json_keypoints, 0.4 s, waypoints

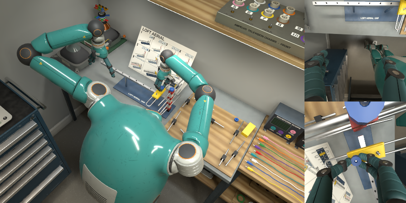R 454 149 148, 0 1 -100, -98 21 1, 15, tips 0 -16 144, 12 16 146, -12 15 146. L 215 377 334, 0 0 -100, 0 -100 0, 126, tips 0 75 145, 12 -74 147, -12 -74 147. Base. Camera -361 -315 1186, 52 34 -78, 60 -80 6
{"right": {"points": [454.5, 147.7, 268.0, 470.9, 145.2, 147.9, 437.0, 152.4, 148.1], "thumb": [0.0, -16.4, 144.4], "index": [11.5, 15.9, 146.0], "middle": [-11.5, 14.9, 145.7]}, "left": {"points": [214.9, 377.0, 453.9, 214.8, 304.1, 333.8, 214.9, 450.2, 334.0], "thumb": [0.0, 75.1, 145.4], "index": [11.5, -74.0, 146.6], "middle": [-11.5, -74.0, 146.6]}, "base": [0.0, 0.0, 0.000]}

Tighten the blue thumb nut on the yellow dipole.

{"right": {"points": [453.7, 144.9, 270.0, 458.1, 137.0, 149.9, 449.0, 155.0, 150.1], "thumb": [0.0, -1.6, 138.1], "index": [11.5, 2.6, 140.8], "middle": [-11.5, 2.0, 141.0]}, "left": {"points": [215.6, 377.7, 454.1, 215.4, 304.8, 334.0, 215.5, 450.9, 334.2]}, "base": [0.1, -0.3, 0.000]}
